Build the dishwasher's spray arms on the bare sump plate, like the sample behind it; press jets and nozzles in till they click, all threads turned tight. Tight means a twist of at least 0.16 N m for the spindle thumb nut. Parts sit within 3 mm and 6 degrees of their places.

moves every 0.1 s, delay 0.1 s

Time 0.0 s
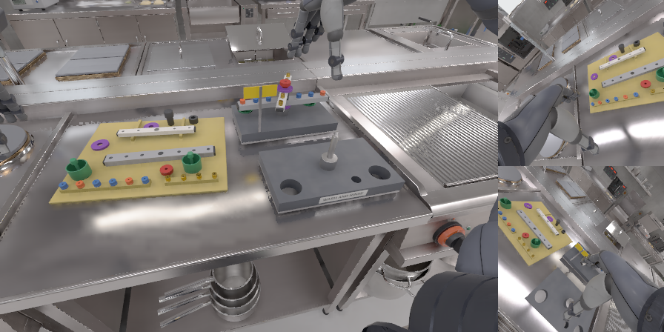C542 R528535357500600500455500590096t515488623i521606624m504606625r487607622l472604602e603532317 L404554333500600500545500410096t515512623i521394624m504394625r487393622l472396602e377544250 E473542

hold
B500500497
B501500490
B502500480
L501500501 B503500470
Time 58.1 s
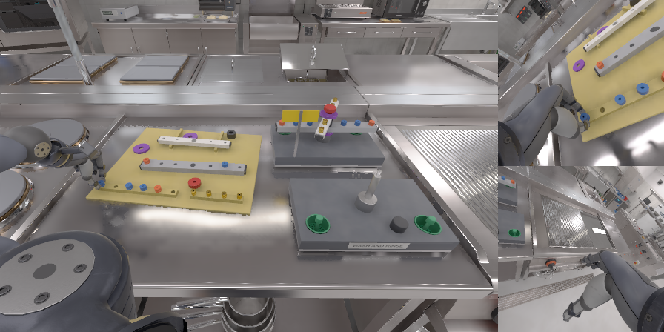C539 R630536250500600500566500575096t515488623i521606624m504606625r487607622l472604602e620533165 L396615375500600500497500400004t515469624i516442626m506457573r490460565l479461558e380543276 E541539

L500497499m500500497r500500497l501499497
L501493500m500500497r500500497l501500497
L506485503m500500497r500500497l500500498
L513479508m500500497r500500497l500500498
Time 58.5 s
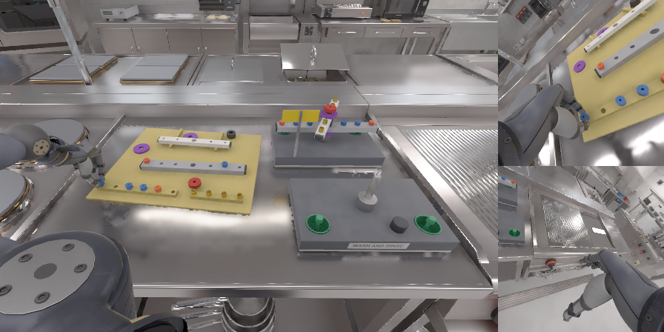C539 R630536250500600500566500575096t515488623i521606624m504606625r487607622l472604602e620533165 L397612376500600500498500400004t515468624i516443626m506456569r490460561l479461555e380542276 E541539

L527481517e502499518
L540487525m500500497r500499497l500499498e504502531
L545493529e506503537
L545498530m500500497l500499498e509505541
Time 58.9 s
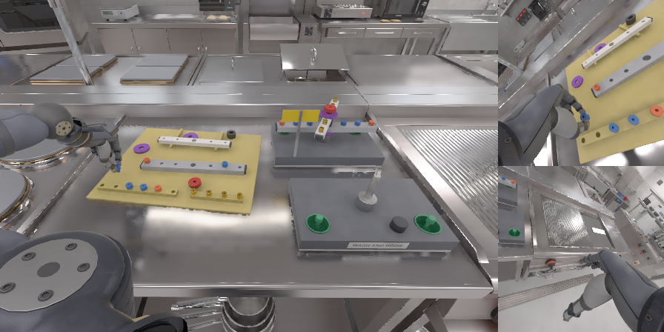C539 R630536250500600500566500575096t515488623i521606624m504606625r487607622l472604602e620533166 L410605384500600500497500400004t515468624i516443626m506456566r490459558l479460553e381542283 E541539

L545502529e511510542
L542505526m500499498r500499499l500499499
L531510519
L519515512
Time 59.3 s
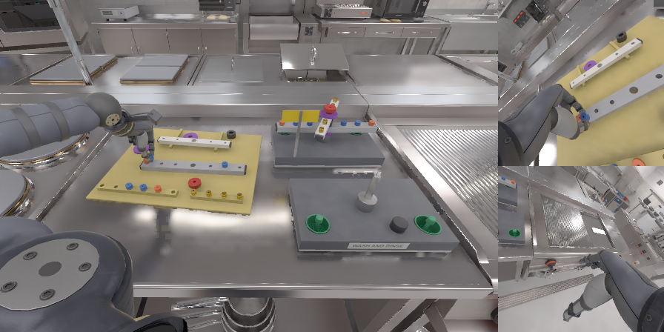C539 R629536250500600500566500575096t515488623i521606624m504606625r487607622l472604602e620533165 L429607396500600500497500400004t515468624i516443626m506455564r490458557l478459551e386546301 E541539

L509510505m500500499r499499499
hold
hold
hold
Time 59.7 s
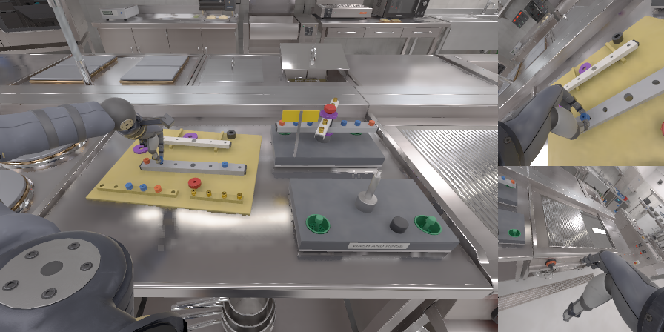C539 R630536250500600500566500575096t515488623i521606624m504606625r487607622l472604602e620533165 L433611398500600500498500400005t515468624i516443626m506455563r490457556l478459551e388547307 E541539

hold
hold
L500500500
L500500501t501487497i502513495
L500502501
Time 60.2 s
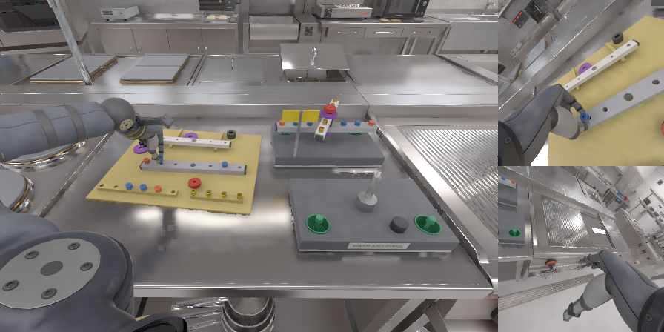C539 R630536250500600500566500575096t515488623i521606624m504606625r487607622l472604602e620533165 L433611398500600500498500400005t515469624i516443626m506455563r490457556l478459551e388547307 E541539

L500504500
L500505500
L501505500
L500505500
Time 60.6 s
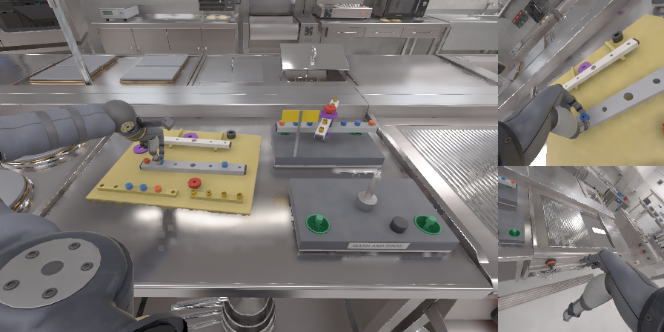C539 R630536250500600500566500575096t515488623i521606624m504606625r487607622l472604602e620533165 L433612398500600500497500400005t515469624i516443626m506455563r490457556l478459551e388547307 E541539

L500505500
L500505500
L500505500
L500505500
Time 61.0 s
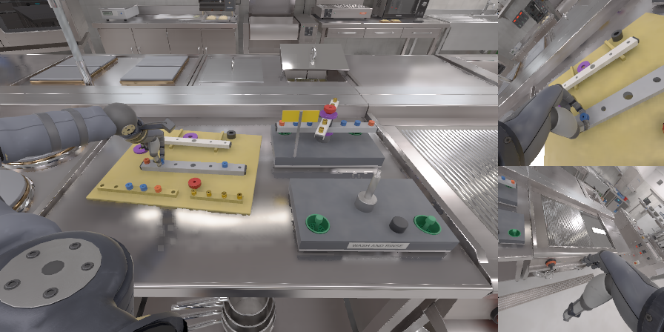C539 R629536250500600500566500575096t515488623i521606624m504606625r487607622l472604602e620533166 L433614398500600500498500400004t514468624i516443626m506455563r490457556l478459551e389547308 E541539

hold
L500501501500500500500
hold
hold
hold
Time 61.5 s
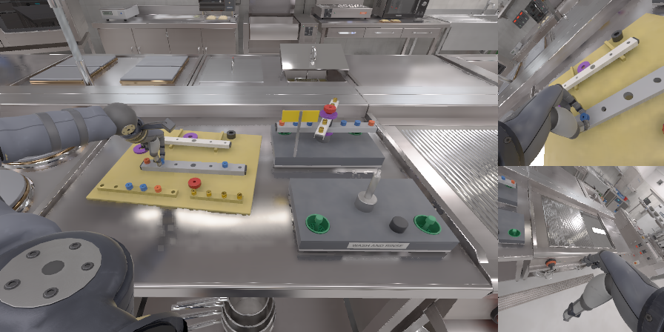C539 R630536250500600500566500575096t515488623i521606624m504606625r487607622l472604602e620533165 L433613398501600500498500400004t514469625i516443626m506455563r490457556l478459551e389547308 E541539

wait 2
Lt502488496i502512496
L500501499499500501500t501494498i501506498
L500500499t500501500i500499500
Lt500502500i500499500
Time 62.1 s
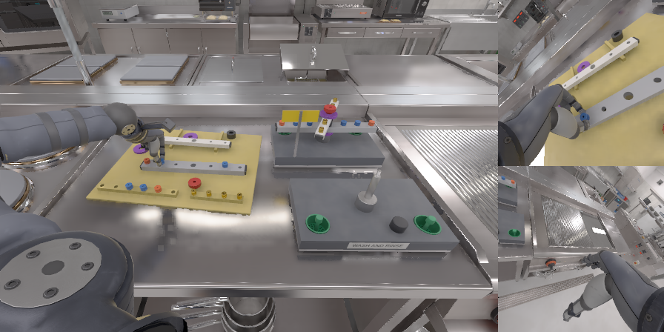C539 R630536250500600500566500575096t515488623i521606624m504606625r487607622l472604602e620533165 L433613398500600500498500400005t515469624i516443626m506455563r490457556l478459551e389547308 E541539

L500498500t500503500i500498500
L499491500t500504500i500497500
L498484498t500507500i499489499m500501503r500501502l500501501
L493481487i499488499m500500504r500501504l500501503
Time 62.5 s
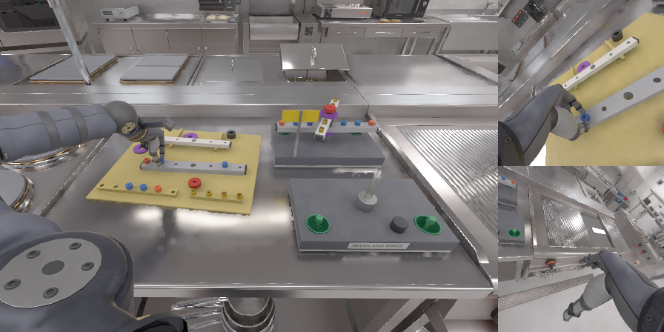C539 R630536250500600500566500575096t515488623i521606624m504606625r487607622l472604602e620533165 L433611398500600500498500400011t514473624i516440626m506455563r490457556l478459551e388547307 E541539

L485482475i499491500m500502505r501503505l501503504
L479489467i500497500m500501506r500501506l501501505
L477496463t501500500m500500506
L477502462m500499505r500499503l500500503e490494459
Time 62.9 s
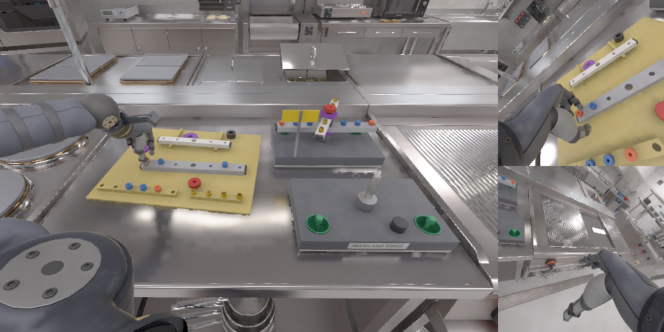C539 R630536250500600500566500575096t515488623i521606624m504606625r487607622l472604602e620533165 L426605386499600500498500400020t514478624i515429625m506457570r490460562l479461556e383542292 E541539

L479507465m500500502r500500502
L485510475m500500502r500500502l500500502
L491512485
L496508494
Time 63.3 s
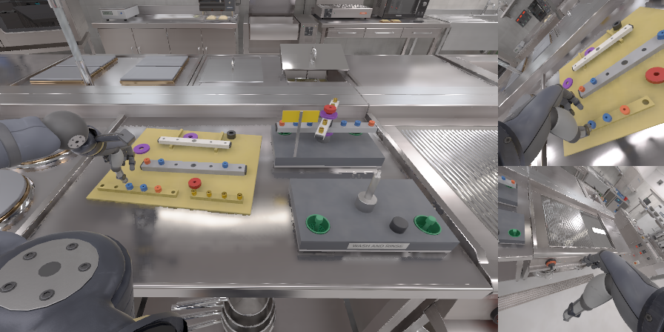C539 R630537250500600500566500575096t515488623i521606624m504606625r487607622l472604602e620533166 L418608373500600500498500400020t515478624i515429625m506457573r490460565l478461559e381541279 E541539

L499503499
L500501500500500500500
L500500500
L500501500t500496500i500503500l501500500
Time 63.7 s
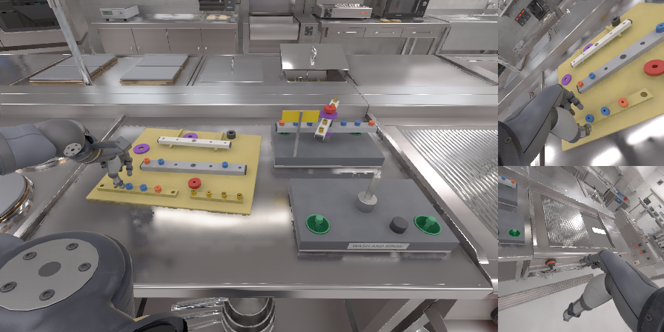C539 R629537250500600500566500575096t515488623i521606624m504606625r487607622l472604602e620533165 L417610372500600500498500400020t515478624i515429625m506457574r490459566l478461559e381541278 E541539

L501507500t500495500i500504500
L501513500t500495500
L501513500t500496500i500504500
L500510500t500496500i500504500
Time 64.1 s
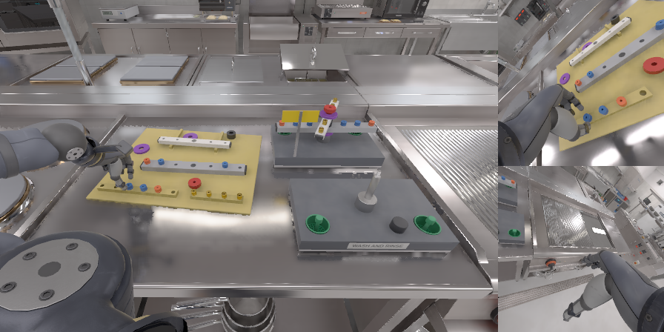C539 R629537250500600500566500575096t515488623i521606624m504606625r487607622l472604602e620533165 L417614372500600500498500400013t515472624i515433625m506457574r490459566l479461559e381541280 E541539

Lt500496500i500504500
Lt500496500i500504500
L500500500t500496500i500504500
Lt499496500i500504500
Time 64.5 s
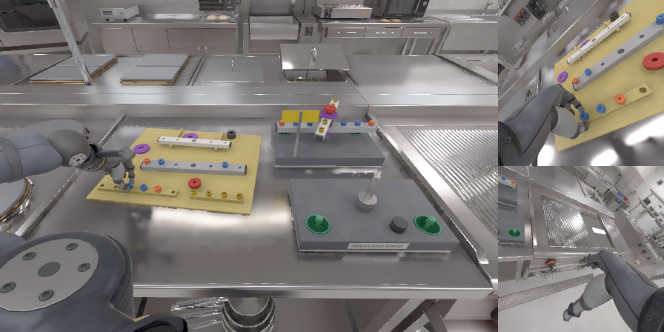C539 R630537250500600500566500575096t515488623i521606624m504606625r487607622l472604602e620533165 L417615372500600500498500400007t515468624i516437625m506457574r490459566l479461559e381542280 E541539

Lt499501500i500505500
Lt500498500i500501500
Lt501493498i501505498m500500499r500500499
Lt501488496i501508497m500500497r500500497l500500497
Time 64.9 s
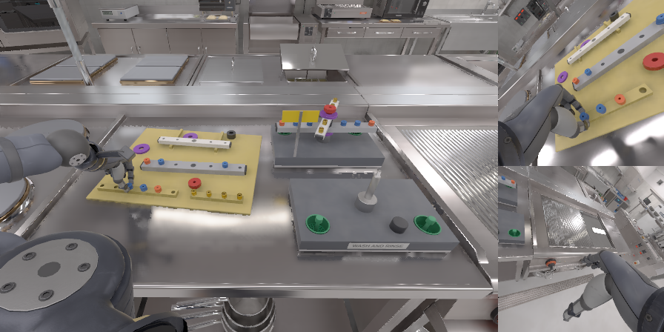C539 R629537250500600500566500575096t515488623i521606624m504606625r487607622l472604602e620533165 L417615372500600500498500400005t515468625i516440626m506456574r490459566l479461559e381542280 E541539

L500497500t502487496i502510497
L501493501m500500497r500500497l501500497
L505489504i502511497m500500497r500500497l501499498
L511485510i501511496m500500497l501499498
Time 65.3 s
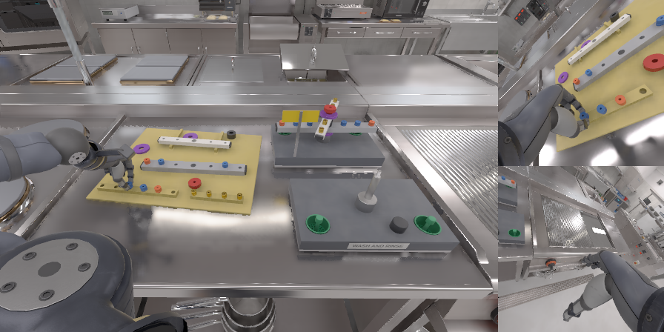C539 R630537250500600500566500575096t515488623i521606624m504606625r487607622l472604602e620533165 L417614372500600500498500400003t515466624i516440625m506456571r490460563l479461556e381541280 E541539

L520486519t501489497m500500497r500500497l500500498
L529490527m500500497l500500498e506508534
L533493531m500500497r500499497l500500498e508513539
L534495532
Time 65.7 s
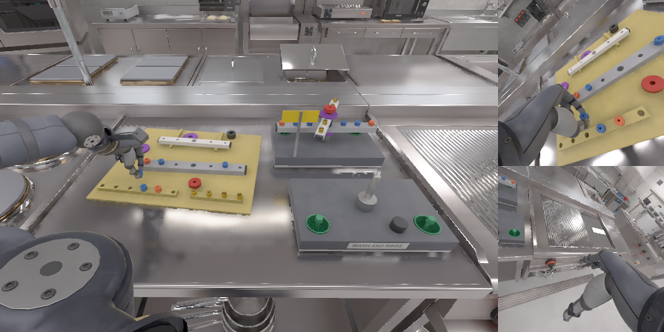C539 R630536250500600500566500575096t515488623i521606624m504606625r487607622l472604602e620533165 L428608382500600500498500400003t516466624i516441625m507456567r490460559l479460553e383544294 E541539

L534499531i502510497m500500497r500499498l500499498
L531503528
L523507520
L513510512m500499499r499499499l500499499
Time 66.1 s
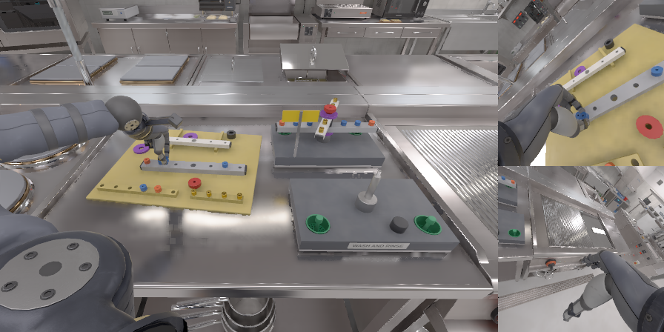C539 R629536250500600500566500575096t515488623i521606624m504606625r487607622l472604602e620533165 L441608394500600499498499400003t516466624i516440625m507456564r490459557l478459551e389547308 E541539

L505508505
hold
hold
hold
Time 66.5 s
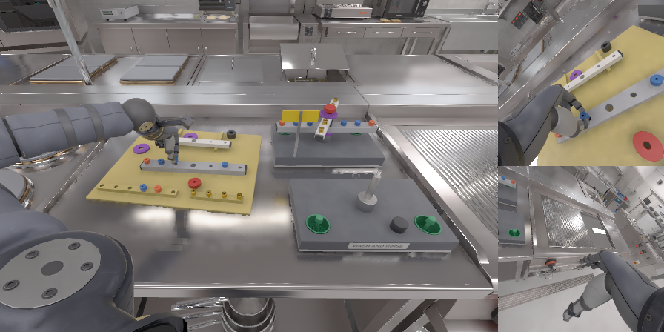C539 R630536250500600500566500575096t515488623i521606624m504606625r487607622l472604602e620533165 L444611397500600500498500400003t516466624i516440625m507455563r490458556l478458551e391549312 E541539

hold
hold
L500500499t501488496i501512496r500499500
L500501498
L500503498
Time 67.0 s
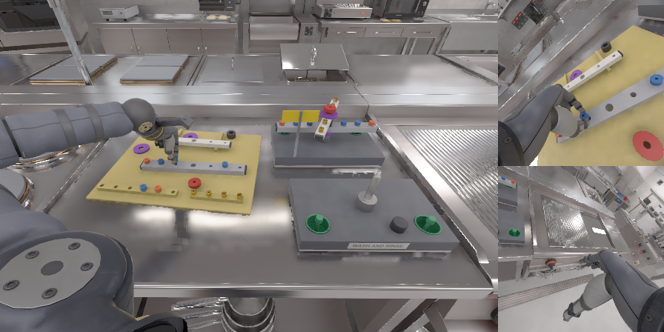C539 R630536250500600500566500575096t515488623i521606624m504606625r487607622l472604602e620533165 L444611397500600500498500400003t516466624i516440625m507455563r490458556l478458551e391549312 E541539

L500504499
L500505500
L501505500
L501505500
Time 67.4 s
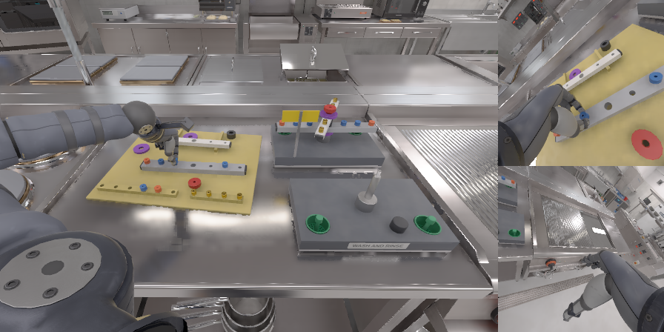C539 R629536250500600500566500575096t515488623i521606624m504606625r487607622l472604602e620533165 L444612396500600500498500400003t516466624i516440625m507455563r490457556l478458551e391548312 E541539

L500505500
L500504500
L500505500
hold
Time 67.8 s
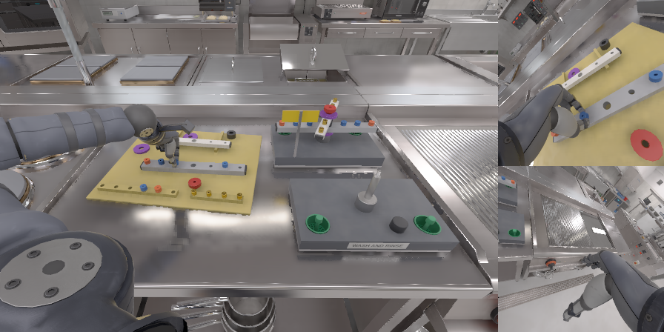C539 R629536250500600500566500575096t515488623i521606624m504606625r487607622l472604602e620533166 L444614397500600500498500400003t516466624i516440625m507455563r490457556l478458551e391549313 E541539

L500501501500500500500
hold
hold
hold
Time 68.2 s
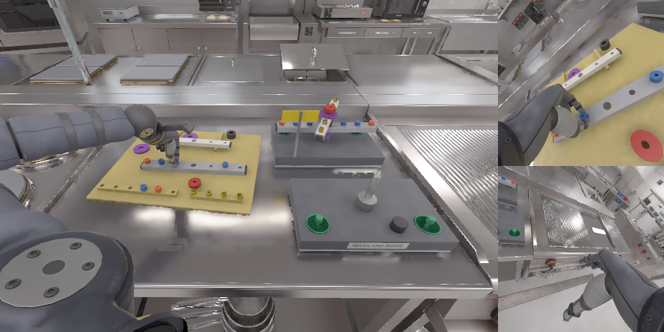C539 R630536250500600500566500575096t515488623i521606624m504606625r487607622l472604602e620533165 L444614397500600501498501400003t516466624i516441625m507455563r490457556l478458551e391549312 E541539

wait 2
L499501500
L499501499t500494498i501505498
L500500499t500501500i500499500
L500499500t500502500i500499500
L500497500t500503500i500498500
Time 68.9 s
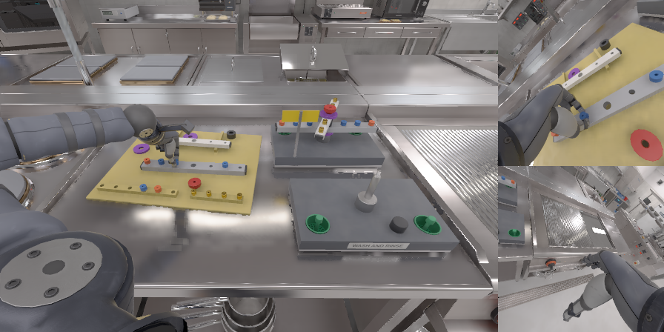C539 R629536250500600500566500575096t515488623i521606624m504606625r487607622l472604602e620533165 L444614396500600501498501400004t515467624i516439625m507455563r490457556l478458551e391548312 E541539

L500491500t500504500i499497500
L498485498t500508500i499492500m500501503r500501502l500501502
L492482487t500508500i500492500m500502504r500503504l500501503
L484482476i500494500m500501507r500502506l501502506
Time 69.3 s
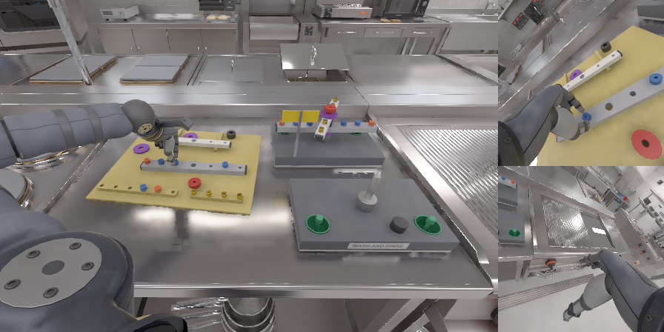C539 R629536250500600500566500575096t515488623i521606624m504606625r487607622l472604602e620533165 L444609395500600500498500400014t515474624i515433625m507456565r490458557l478459552e389547309 E541539

L478488467m500501507r500500504l501501503
L476496463m500500506r500500503
L475502463m500500502r500500502l500500502e487491457
L478506466m499499502r500500502e490494460
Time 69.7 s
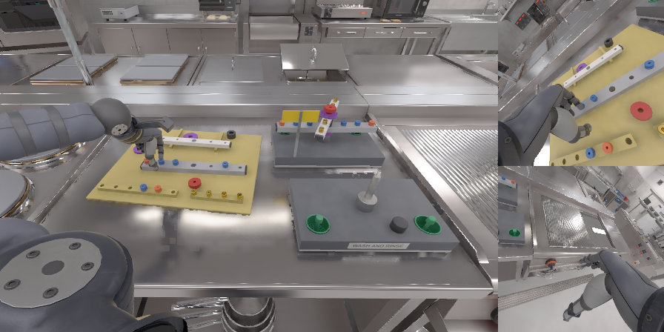C539 R630536250500600500566500575096t515488623i521606624m504606625r487607622l472604602e620533165 L435605383500600501498501400019t515477624i515429625m507457572r490459562l478460556e384543296 E541539

L484510475r500500502e494496471
L490512485r500500502l500500502
L496509494499500500500m500500501
hold
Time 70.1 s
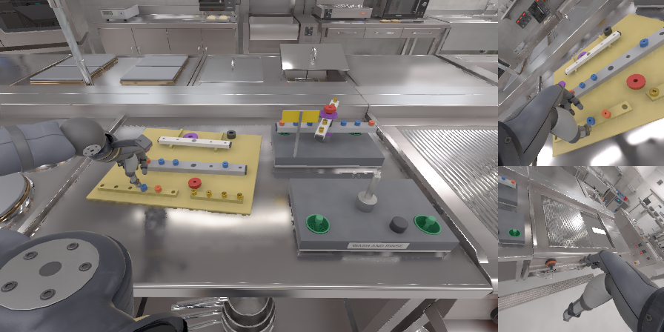C539 R630536250500600500566500575096t515488623i521606624m504606625r487607622l472604602e620533165 L428609371500600501498501400020t515478624i515429625m506456574r490459565l478460558e381541283 E541539

hold
Ll501501501
L499501500t500496500i500504500
L500507500i500505500
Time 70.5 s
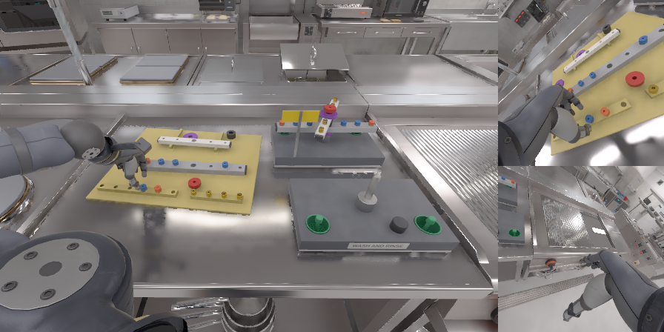C539 R629536250500600500566500575096t515488623i521606624m504606625r487607622l472604602e620533165 L428610371500600500498500400020t515477624i515429625m506457574r490459566l478461560e381541283 E541539

L500513499t500496500i500505500
L500513500t500496500i500505500
L500510500i500505500
Lt500497500i500505500
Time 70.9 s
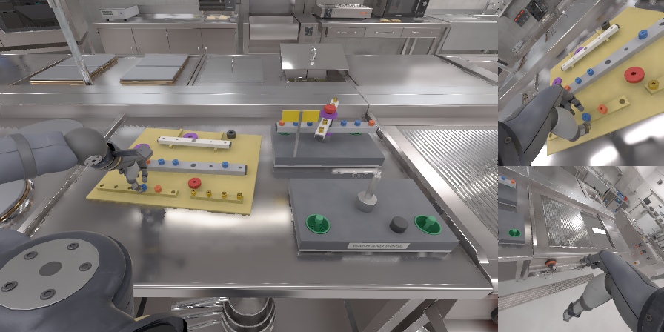C539 R630536250500600500566500575096t515488623i521606624m504606625r487607622l472604602e620533165 L427615371500600500498500400011t515472624i515435626m506457574r490459566l479461560e381542284 E541539

L500501500t499496500i500506500
Lt500496500i501506500
Lt500496500i501506500
Lt500498500i500503499
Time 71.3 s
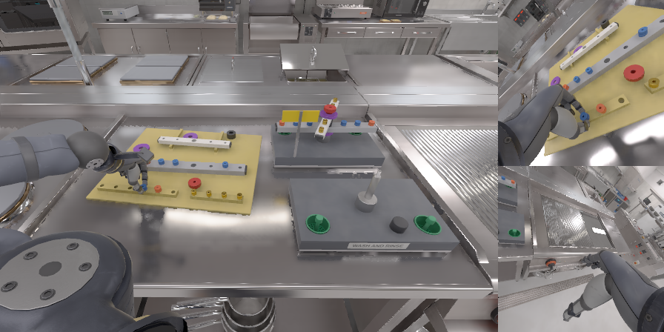C539 R630536250500600500566500575096t515488623i521606624m504606625r487607622l472604602e620533165 L427615371500600500498500400006t515469624i516440626m506457574r490459566l479461560e381542284 E541539

Lt501494498i501507497m500500498r500500499l500499498
Lt501489497i502511496m500500497r500500497l501500497
Lt501489496i502511496m500500497l501500497
L500497500t501488496i502512496m500500497r500500497l501500497
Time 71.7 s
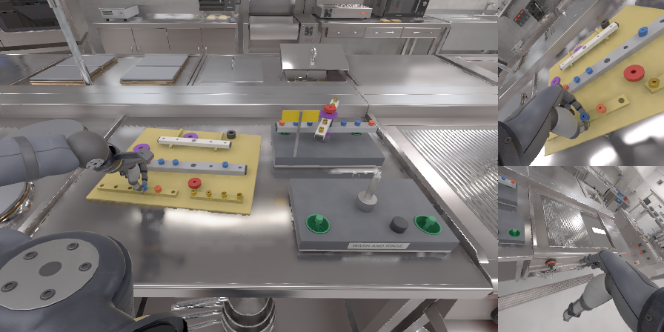C539 R630536250500600500566500575096t515488623i521606624m504606625r487607622l472604602e620533165 L427615371500600500498500400004t515468624i516442625m506456573r490459564l479461558e381542284 E541539

L501493500m500500497r500500497
L506486502t501489497m500500497l500500498
L512480506m500500497r500500497l500500498
L525481514
